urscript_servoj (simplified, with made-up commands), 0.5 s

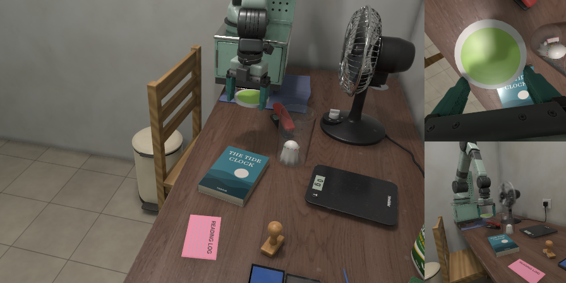R joints -14 34 -3 123 4 23 24, 389 44 157, 0 0 -100, 29 96 0, 93. Camera 1344 178 669, -80 -20 -57, -25 97 1
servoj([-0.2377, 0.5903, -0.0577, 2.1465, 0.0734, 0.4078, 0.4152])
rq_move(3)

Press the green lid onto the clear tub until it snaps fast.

servoj([-0.4020, 0.6100, -0.0437, 1.8886, 0.0383, 0.6463, 0.6274])
rq_move(19)
